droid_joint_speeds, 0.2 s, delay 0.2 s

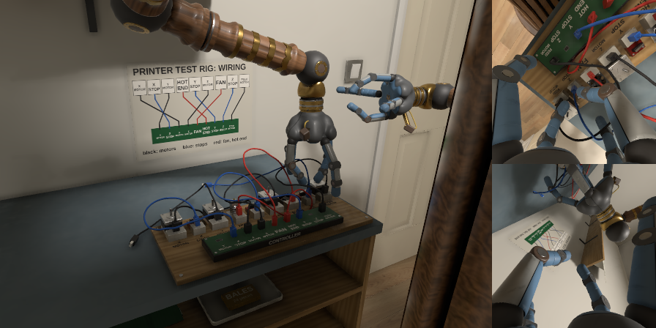R joints 98 48 -94 91 139 -75 -92, 583 -377 253, 33 94 0, 0 0 100, 24, tips 0 -22 179, 144 0 159, 0 22 179, -146 0 157. L joints 4 78 -109 96 80 -72 5, 496 -164 73, -8 0 -100, 0 100 0, 27, tips 0 20 178, 102 0 179, 0 -26 180, -85 0 179. Torso joints 484. Base. Camera -176 386 451, 82 -44 -37, -47 -88 1

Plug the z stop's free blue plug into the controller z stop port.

[0.00, 0.01, 0.00, 0.01, 0.00, 0.01, 0.01, 0.88, 0.000, 0.000, 0.000, 0.000, 0.000, 0.000, 0.000, 0.000, 0.000, 0.000, 0.000, 0.000, 0.03, 0.15, 0.11, 0.15, 0.06, -0.10, 0.08, 0.87, 0.000, 0.000, 0.000, 0.000, 0.000, 0.000, 0.000, 0.000, 0.000, 0.000, 0.000, 0.000, -0.008, 0.000, 0.000, 0.00]
